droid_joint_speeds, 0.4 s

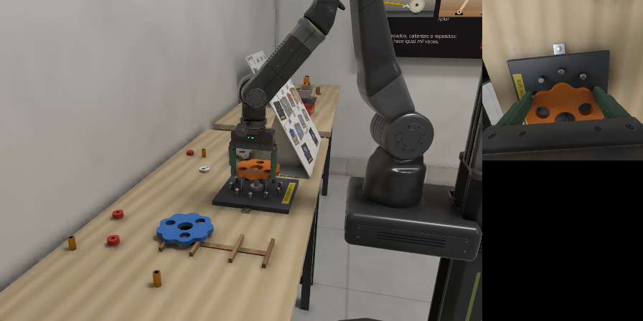R joints -18 29 110 0 40 -72, 424 50 84, 0 0 -100, 100 0 0, 99. Torso joints 485. Base. Camera 184 1013 494, 26 -90 -35, -96 -27 0

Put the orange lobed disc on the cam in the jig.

[0.00, 0.02, 0.01, 0.00, -0.03, 0.00, 0.22, 0.000, 0.000, 0.000, 0.000]
